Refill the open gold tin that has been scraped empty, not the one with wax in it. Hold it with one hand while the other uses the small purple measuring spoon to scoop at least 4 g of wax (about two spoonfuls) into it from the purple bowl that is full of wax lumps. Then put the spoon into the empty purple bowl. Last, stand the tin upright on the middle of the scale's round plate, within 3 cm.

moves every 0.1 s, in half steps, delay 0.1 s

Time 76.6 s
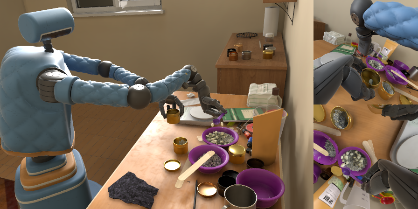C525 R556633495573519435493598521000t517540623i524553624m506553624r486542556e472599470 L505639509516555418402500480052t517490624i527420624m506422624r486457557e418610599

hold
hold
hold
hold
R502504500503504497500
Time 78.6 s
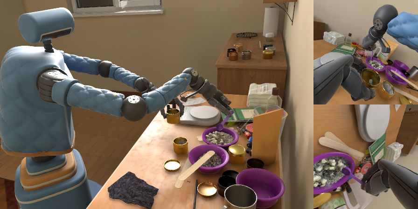C525 R562634492559544432545552573000t517540623i524553624m506553624r486542556e468604456 L505639509516555418402500480052t517490624i527420624m506422624r486457557e418610599

R491524498503502497500
R492524493
R492520493498500500500
R493516495495500503500
R493514495492500508500
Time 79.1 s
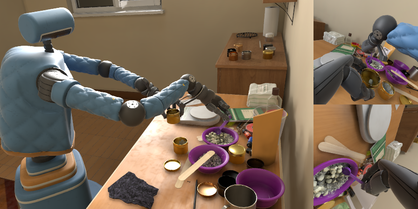C525 R560640492559545433548548574000t517540623i524553624m506554624r486542556e466607454 L505639509516555418402500480052t516490623i527420624m506422624r486457557e418610599

R490510494488500509500
R490508494488500509500m500492496
R492508493488500511500 Lt502486499i500507499m499505499
R492508493486500511500
R493508495484500512500
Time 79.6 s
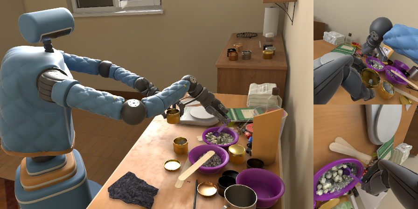C525 R558643490555543428543559568000t517540623i524553624m506554624r486542556e467607457 L505639509516555418402500480052t516490623i527420624m506422624r486457557e418610599

R493510497481500514500
R496510499477500517500
R498506502476500520500
R499504504476500522500
R499500504476498520500
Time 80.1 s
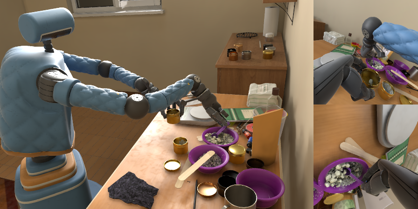C525 R558645489549536421533577555000t517540623i524553624m506553624r486542556e470606466 L505639509516555418402500480052t516490624i527420624m506422624r486457557e418610599

R497498507475496518500
R496494509475492518500
R495494513475486518500
R493490516475480516500
R490486519475474516500
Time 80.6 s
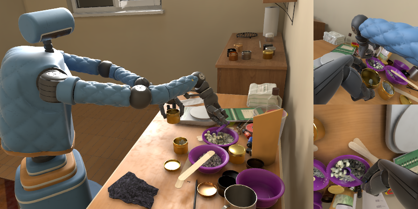C525 R558644491549525416514592536000t517540623i524553624m506553624r486542556e472603480 L505639509516555418402500480052t516490624i527420624m506422624r486457557e418610599

R484476520480466511500
R481470518487462507500e503486456
R481466514491464504500
R483466516492466502500
R486476511494474501500
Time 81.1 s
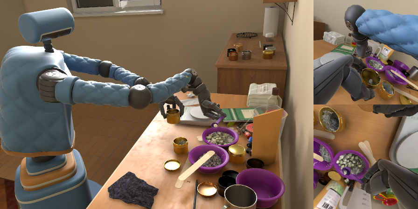C525 R555637496571517432497598521000t517540623i524553624m506553624r486542556e472600473 L505639509516555418402500480052t516490624i527420624m506422624r486457557e418610599

R491486506496484501500
R495492505498492500500
Lt503486499i500508499m499505499
R496498501 Li500508499m499505499
R496500501500500500500 Li500508499m499505499
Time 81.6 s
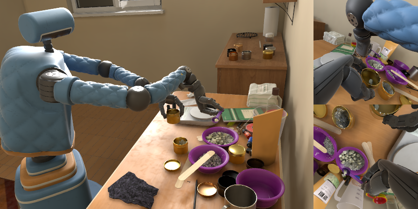C525 R554633499580516442493598517000t517540623i524553624m506553624r486542556e471599467 L505639509516555418402500480052t517490624i527420624m506422624r486457557e418610599

hold
hold
R491494504500504500500
R484488512500510502500
R474480520501520504500 Lt500486499i500508499m499505499
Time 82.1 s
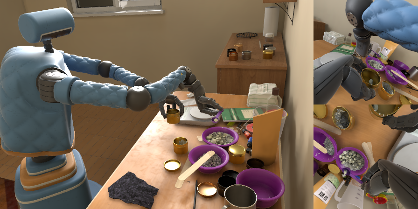C525 R553633499579516441493598517000t517540623i524553624m506553624r486542556e471599467 L505639509516555418402500480052t518490624i527420624m506422624r486457557e418610599

R463474527501528504500 Li500508499m499505499
R455468530501532504500 Li500508499m499505499
R453466531501534506500 Li500508499m499505499
R453466531501534506500 Li500507499m499505499
R451470531503532505500 Lt502486499i500507499m499505499
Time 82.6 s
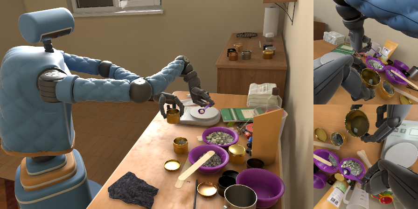C525 R544625505561520424493598521000t517540623i524553624m506553624r486542556e473596479 L505639509516555418402500480052t517490624i527420624m506422624r486457557e418610599

R451474529507528503500 Li500507499m499505499
R451480527509526502500e498478529 Li500508500m499505499
R450484525512524499500e501464514
R450486525516520497500e502458502
R455488520522518497500e502468489
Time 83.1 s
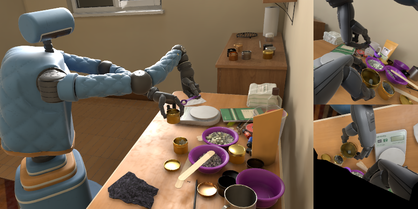C525 R529619513537529412498595530000t517540623i524553624m506553624r486542556e473588486 L505639509516555418402500480052t517490624i527420625m506422624r486457557e418610599

R460490515528516496500e501480477
R473490506535510492500e500482455
R481488498545506488500e500476433
R487490488551502489500e493482411
R492494483555500488500e487500403
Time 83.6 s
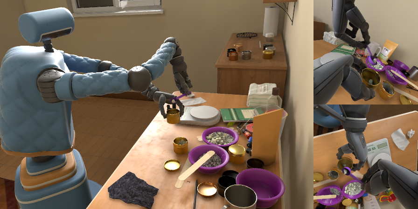C525 R521617516531551420507583556000t517540623i524553624m506553624r486542556e473583475 L505639509516555418402500481052t517490624i527420625m506422624r486457557e418610599

R494494481556500486500
R491498477556500486500
R490498473556500486500
R491500469556500486500
R491502467556500486500
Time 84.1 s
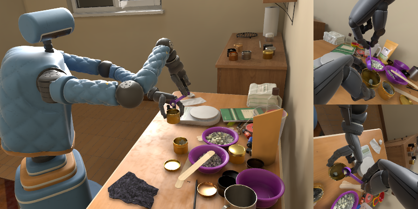C525 R519617512540580456516542589000t517540623i524553624m506553624r486542556e466588446 L505639509516555418402500480052t517490624i527420625m506422624r486457557e418610599

R491504467556500486500
R488506466556500486500
R488508466556500486500
R488510466556500486500
R489512468552500487500
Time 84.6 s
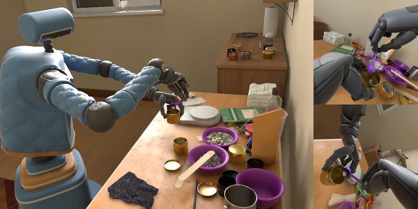C525 R517618504552585501518488598000t517540623i524553624m506553624r486542556e445591419 L505639509516555418402500480052t517490624i527420625m506422624r486457557e418610599

R491508477539500490500
R495504489523500493500
R497504495515500495500
R496506493513500495500 Lt500486499i500508499m499505499
R494504493513498495500
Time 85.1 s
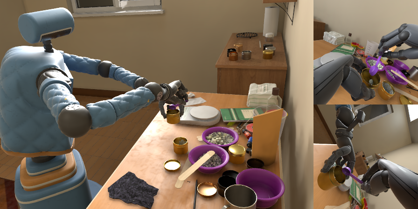C525 R516620499559576527516456589000t517540623i524553624m506553624r486542556e432587410 L505639509516555418402500480052t517490624i527420625m506422624r486457557e418610599

R494504493514498497500
R496504493512500497500
R497502495509502496500
R497502497505500497500
R496502499504500499500
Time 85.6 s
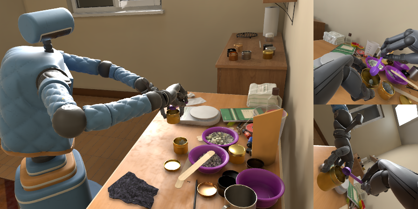C525 R516620497562571535515446583000t517540623i524553624m506553624r486542556e429586408 L505639509516555418402500480052t516490623i527420625m506422624r486457557e418610599

R497502497504500499500
R497504495504500499500
R497504495504500499500e498514498 Le501496496
R497504495503500497500e498516500
R498502498505500497500e498518500
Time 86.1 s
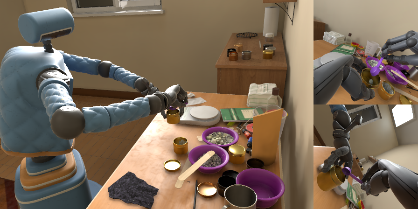C525 R516621496562569537514443581000t517540623i524553624m506553624r486542556e428587408 L505639509516555418402500480052t516490623i527420625m506422624r486457557e418610599

R496504501504500499500e502514502 Lt502486499i500507499m499505499
Le499492496
hold
hold
hold
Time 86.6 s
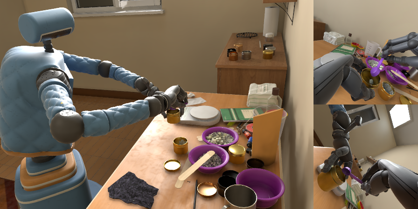C525 R515620496563567539513441579000t517540623i524553624m506553624r486542556e427590407 L505639509516555418402500480052t516490624i527420624m506422624r486457557e418610599

R500502502
R498500502498500500500
R499498504496500501500
R499498504494500501500
R497498507492498502500
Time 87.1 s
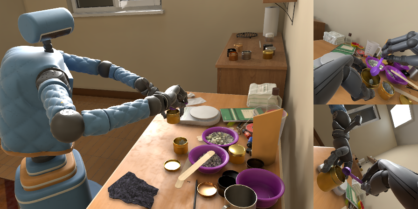C525 R516621496562568538514442580000t517540623i524553624m506553624r486542556e427589407 L505639509516555418402500480052t516490624i527420624m506422624r486457557e418611599

R497498507490498502500
R499496506490500502500
R500494508490500502500
R498494511488500503500
R500494510484500503500
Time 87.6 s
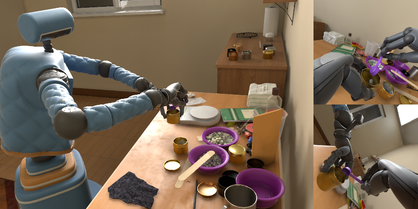C525 R516620498560573533514450585000t517540623i524553624m506553624r486542556e429588409 L505639509516555418402500480052t516490624i527420624m506422624r486457557e418610599

R501492514479500507500
R502490520471500508500
R506488525465502508500 Lt502486499i500508499m499505499
R506486527459502509500 Li500508499m499505499
R506484529454500512500 Li500508499m499505499
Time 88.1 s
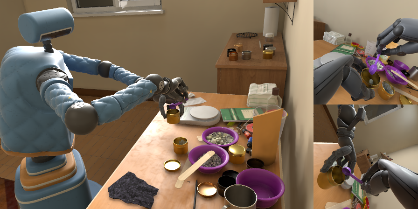C525 R517618502556582515517472594000t517540623i524553624m506553624r486542556e438587413 L505639509516555418402500480052t517490624i527420624m506422624r486457557e418611599

R505484534450500513500t504517494e579468573 Li500508499m499505499
R505486534448500513500
R505486532446500514500
R503490532446500514500
R502492530452500513500
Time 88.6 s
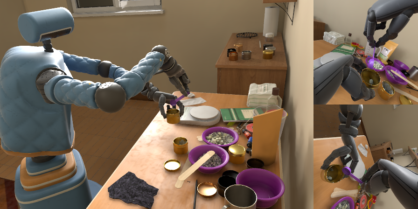C525 R519614509544585470517525595000t518540623i524553624m506553624r486542556e461577438 L505639509516555418402500480052t517490624i527420624m506422624r486457557e418610599

R502494520465500508500
R500498510479500505500
R497498505490500502500
R497500503496500501500
hold
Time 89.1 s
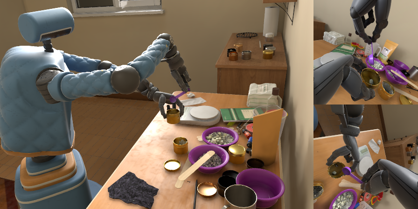C525 R520612513539578451515548587000t518540623i524553624m506553624r486542556e466573449 L505639509516555418402500480052t517490624i527420624m506422624r486457557e418610599

hold
hold
hold
R498502500
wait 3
R511500494499500494500t502517493m500494497
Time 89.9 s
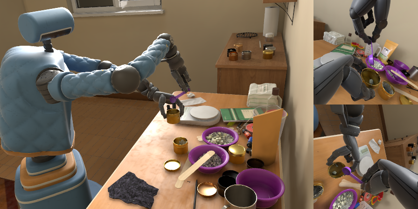C525 R520612513539578450515548586000t518540623i524553624m506553624r486542556e466573449 L505639509516555418402500480052t517490624i527420624m506422624r486457557e418610599

R525498484497502488500
R547496471498502482500
R565496461499502476500e495502489
R578500454500502471500e495504487
R582506454499502467500
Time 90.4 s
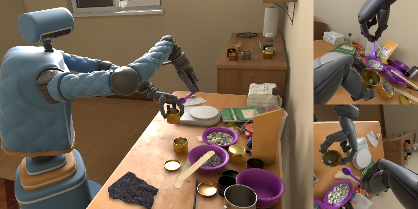C525 R531612507547571449522547586000t517540623i524553624m506553624r486542556e465574447 L505639509516555418402500481052t517490624i527420624m506422624r486457557e418610599

R578520454499502467500
R575536457499502469500
R571548460498502472500
R563558462498502474500
R549560471500502480500
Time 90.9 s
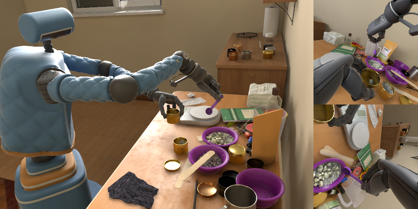C525 R554618494564555446536540584000t517540623i524553624m506553624r486542556e464580443 L505639509516555418402500480052t517490624i527420624m506422624r486457557e418611599

R534560478501502484500
R516554488
R503548493e504514507
R495538497e501508504
R493530495e500508502
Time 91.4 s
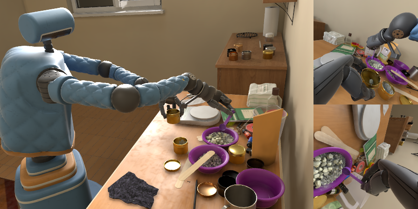C525 R562633488569547445542535584000t517540623i524553624m506553624r486542556e464587443 L505639509516555418402500480052t517490624i527420624m506422624r486457557e418611599

R492528493
R493520495498500500500
R493514495496500501500
R492510493493500504500
R492508492491500506500
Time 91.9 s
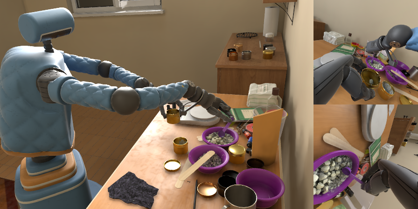C525 R561639487569547445542537583000t517540623i524553624m506553624r486542556e464589443 L505639509516555418402500480052t517490624i527420624m506422624r486457557e418611599

R492504493489500506500
R492504492489500506500
R490504492489500506500
R490504490489500506500
R492504492487500507500
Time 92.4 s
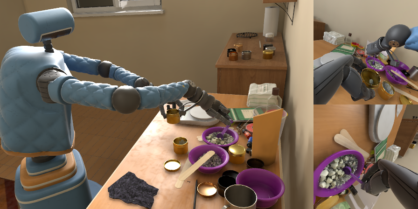C525 R560641484566545441539547579000t517540623i524554624m506553624r486542556e464589444 L505639509516555418402500480052t517490624i527420624m506422624r486457557e418611599

R495506495484500510500
R498508500478500513500
R499510506471500519500
R502512510468500521500
R503512512466500522500
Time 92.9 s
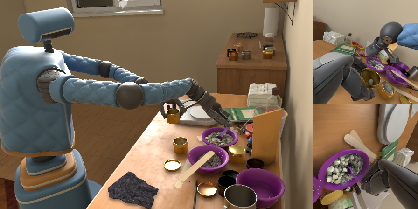C525 R559643483561541433532565569000t517540623i524554624m506553624r486542556e468588451 L505639509516555418402500480052t517490624i527420624m506422624r486457557e418611599

R502510510465500520500
R500504510469500519500
R498500509473498516500
R496498509474492514500 Li500508499m499505499
R494496511472488514500 Li500508499m499505499
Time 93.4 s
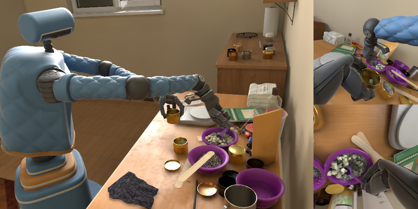C525 R560644485555530422517587546000t517540623i524554624m506553624r486542556e473589469 L505639509516555418402500480052t517490624i527420624m506422624r486457557e418611599

R493490514472482514500 Li500508499m499505499
R489486517474478514500e501490524 Li500507499m499505499
R485478518479472509500e500478498 Li500507499m499505499
R483468518485468505500 Li500508499m499505499
R483464514489466505500 Li500508499m499505499
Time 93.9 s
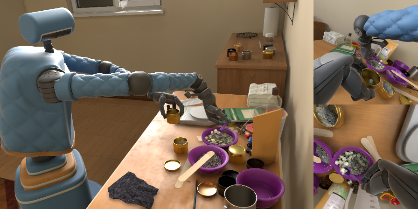C525 R559640490569519430498597524000t517540623i524554624m506553624r486542556e473585472 L505639509516555418402500480052t517490624i527420624m506422624r486457557e418610599

R485468514492468502500 Lt501486499i500508499m499505499
R488476511496478501500 Li500508499m499505499
R492484508496486501500 Li500508499m499505499
R493492506498492500500 Li500508499m499505499
Li500508499m499505499
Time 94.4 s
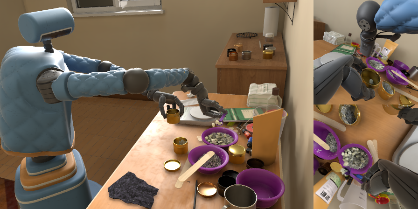C525 R557633493582517445492598517000t517540623i524554624m506553624r486542556e472581465 L505639509516555418402500480052t517490624i527420624m506422624r486457557e418611599

Li500507499m499505499
R498498500 Li500507499m499505499
Li500508500m499505499
hold
hold
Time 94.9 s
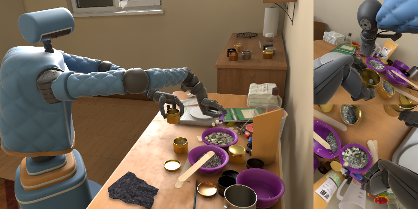C525 R556633493583517446492598517000t517540623i524554624m506553624r486542556e472581464 L505639509516555418402500480052t517490624i527420624m506422624r486457557e418611599

hold
R491496504500504500500
R486490511498508500500
R480482519498516500500
R473476524498522500500
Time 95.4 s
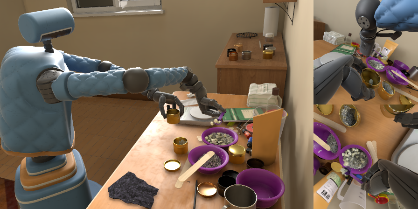C525 R555632494581517444492598517000t517540623i524554624m506553624r486542556e472580466 L505639509516555418402500480052t517490624i527420625m506422624r486457557e418611599

R467470528498526502500
R463468528498528502500
R463470528498530502500
R463470528498530502500
R461470527500528502500
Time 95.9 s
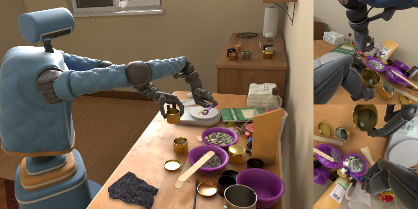C525 R545624502562517424494598518000t517540623i524554624m506553624r486542556e473577480 L505639509516555418402500480052t517490624i527420625m506422624r486457557e418611599

R460472525500528500500e497488552
R460480525500526500500
R460486525502522500500
R460494523504520499500
R460496523505520497500
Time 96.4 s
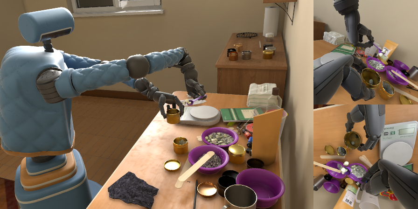C525 R536618508544518412498598519000t517540623i524554624m506553624r486542556e472575488 L505639509516555418402500480052t517490624i527420625m506422624r486457557e418610599

R458498523505518497500
R460498523507516496500
R468496515517512492500
R475494507526510486500
R484490499535506480500
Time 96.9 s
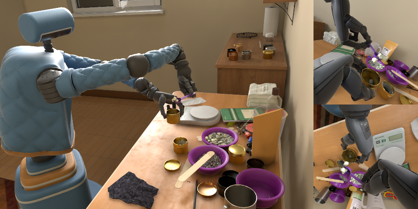C525 R526617513531525408505596528000t517540623i524554624m506553624r486542556e472575488 L505639509516555418402500480052t517490624i527420625m506422624r486457557e418610599

R489490494542502477500e498484423
R491492488546500476500
R489492486546500476500
R488494484545500474500
R488494482545500474500
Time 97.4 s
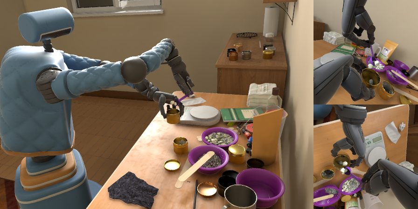C525 R523616512537551422525575561000t517540623i524554624m506553624r486542556e471572465 L505639509516555418402500480052t517490624i527420625m506422624r486457557e418610599

R485494479546500476500
R485494477546500476500 Li499509499m500507499
R482496475545500474500
R482498473545500474500
R481500471544500474500
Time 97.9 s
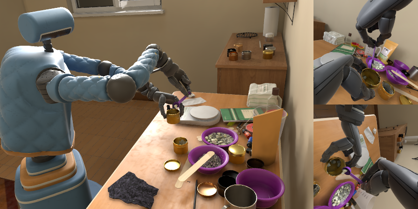C525 R519615506554569453540529587000t517540623i524554624m506553624r486542556e458580433 L505639509516555418402500480052t517490624i527420625m506422625r486457557e418610599

R481502469544500474500
R481506469545500474500
R481508469546500476500
R481510469544498476500
R481510469542500477500
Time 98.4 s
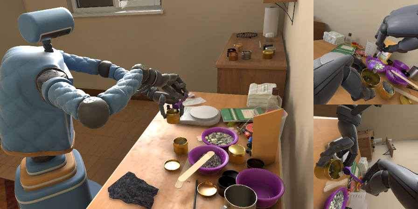C525 R516615499570569480542484590000t517540623i524554624m506553624r486542556e442586416 L505639509516555418402500480052t517490624i527420625m506422625r486457557e418610599

R482512475536500478500
R486512481529498481500
R489510488520498488500
R492506493513500493500
hold
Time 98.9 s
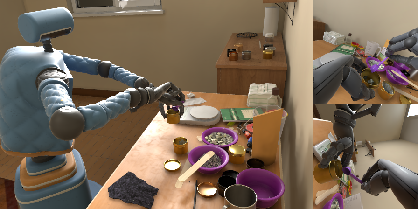C525 R512618494581558500535451580000t517540623i524554624m506553624r486542556e427587407 L505639509516555418402500480052t517490624i527420625m506422625r486457557e418610599

hold
R498500500
hold
R498498498
R501494494502502500500
R505490487502506502500
R516484468501514506500
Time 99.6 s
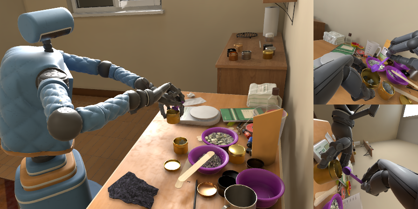C525 R512617493582557501535448578000t517540623i524554624m506553624r486542556e426587407 L505639509516555418402500480052t517490624i527420625m506422625r486457557e418610599

R523482448500520508500e490500494
R531486428503526512500e486502493
R538494412503532514500e489502494
R542496403503534516500
R543500398503536516500
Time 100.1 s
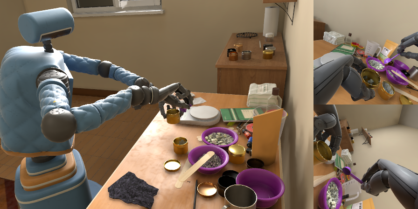C525 R520614476575565486555451568000t517540623i524554624m506553624r486542556e422587405 L505639509516555418402500480052t517490624i527420625m506422625r486457557e418611599

R543500398503538516500
R543500398503538516500
R542500403503536516500
R543502405503534514500
R546508410501532514500
